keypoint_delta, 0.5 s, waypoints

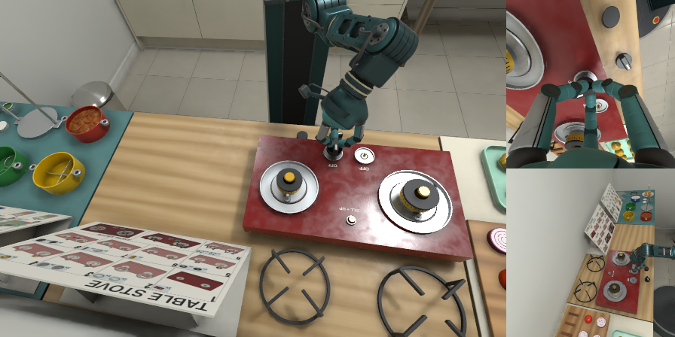R 157 546 383, 2 100 -1, 88 -1 47, 9, tips 0 -13 151, 10 6 151, -12 7 152. Base. Camera 654, -7 87 49, 100 8 0

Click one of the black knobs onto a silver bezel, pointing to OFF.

R500513501508500503492500495t499510495i487494493m516490490 B500500500
